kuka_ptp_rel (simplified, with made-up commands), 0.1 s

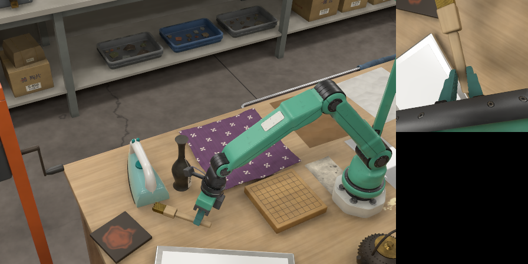R joints -34 35 91 39 38, 475 321 98, 23 16 -96, -5 -98 -17, 18. Camera 240 1253 1290, 19 -73 -66, -96 -28 2

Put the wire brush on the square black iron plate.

PTP_REL {A1 0.61, A2 3.95, A3 -6.88, A4 2.97, A5 -3.03}
GRIP(0.0)
